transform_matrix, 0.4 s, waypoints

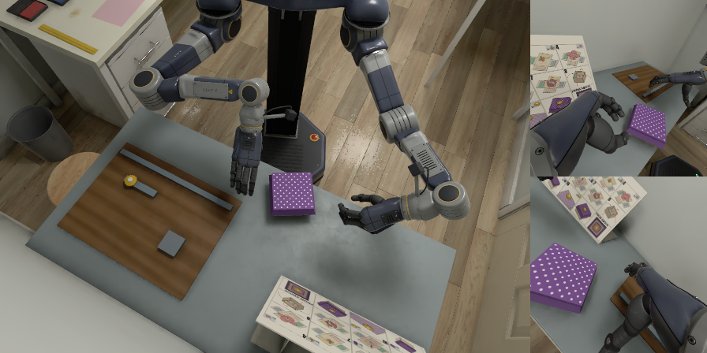R 490 -67 120, 6 2 -100, 100 -7 6, 96, tips 15 -34 109, 21 127 110, 4 127 111, -13 128 107, -30 123 86. L 594 196 186, -49 -51 -71, -72 69 0, 28, tips 15 -26 124, 24 -69 125, 6 -68 125, -10 -40 66, -21 -39 60. Base. Camera 940 2 1020, -43 -3 -90, -10 100 1
right matrix: 0.070 0.996 0.057 0.490 0.997 -0.071 0.015 -0.067 0.019 0.056 -0.998 0.120; gripper: 0.096; thumb: 0.015 -0.034 0.109; index: 0.021 0.127 0.110; middle: 0.004 0.127 0.111; ring: -0.013 0.128 0.107; little: -0.030 0.123 0.086
left matrix: -0.488 -0.721 -0.492 0.594 -0.509 0.693 -0.511 0.196 0.709 0.001 -0.705 0.186; gripper: 0.028; thumb: 0.015 -0.026 0.124; index: 0.024 -0.069 0.125; middle: 0.006 -0.068 0.125; ring: -0.010 -0.040 0.066; little: -0.021 -0.039 0.060
base: 0.000 0.000 0.000

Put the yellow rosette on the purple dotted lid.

right matrix: 0.069 0.996 0.058 0.489 0.997 -0.070 0.016 -0.067 0.020 0.056 -0.998 0.121; thumb: 0.015 -0.034 0.108; little: -0.030 0.122 0.086
left matrix: -0.488 -0.721 -0.492 0.592 -0.509 0.693 -0.511 0.196 0.709 0.001 -0.705 0.187; index: 0.024 -0.068 0.125
base: -0.025 -0.052 -0.123
